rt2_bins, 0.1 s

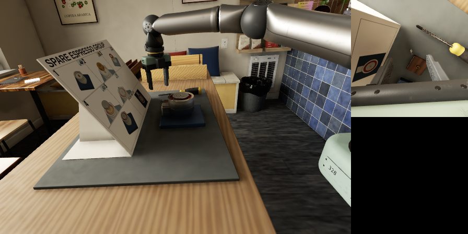R 566 -470 925, 2 -1 -100, -81 -58 -1, 64. Camera 438 290 1166, 8 -88 -46, -100 -5 -7

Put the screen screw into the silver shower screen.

0 129 126 121 129 129 140 107
